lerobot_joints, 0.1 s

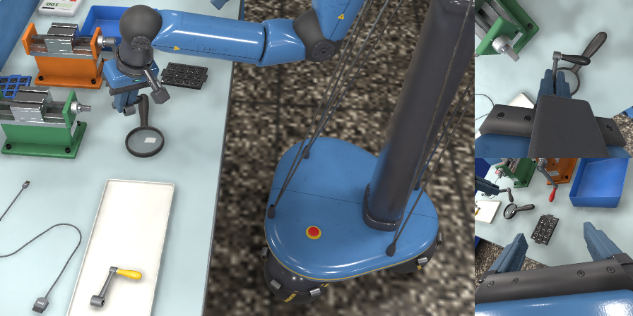R joints -14 -18 115 35 -53 157, 440 -19 945, 55 61 -57, 56 -78 -29, 94. L joints 21 8 96 11 -89 -65, 532 343 907, 32 -7 -94, -69 -70 -18, 8. Torso joints 762. Base. Camera 141 1072 1672, 13 -64 -76, -98 -22 2
{"right_j1.pos": -14.4, "right_j2.pos": -17.7, "right_j3.pos": 114.9, "right_j4.pos": 34.7, "right_j5.pos": -52.6, "right_j6.pos": 157.2, "right_grip.pos": 100, "left_j1.pos": 20.7, "left_j2.pos": 8.4, "left_j3.pos": 96.2, "left_j4.pos": 10.5, "left_j5.pos": -88.6, "left_j6.pos": -65.3, "left_grip.pos": 8, "t1.pos": 762.4, "forward.pos": 0.0, "left.pos": 0.0, "turn_left.pos": 0.0}

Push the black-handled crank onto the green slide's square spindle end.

{"right_j1.pos": -14.4, "right_j2.pos": -17.7, "right_j3.pos": 114.9, "right_j4.pos": 34.7, "right_j5.pos": -52.6, "right_j6.pos": 157.1, "right_grip.pos": 100, "left_j1.pos": 21.0, "left_j2.pos": 14.2, "left_j3.pos": 89.0, "left_j4.pos": 14.6, "left_j5.pos": -93.6, "left_j6.pos": -77.7, "left_grip.pos": 0, "t1.pos": 762.4, "forward.pos": 0.0, "left.pos": 0.1, "turn_left.pos": 0.0}
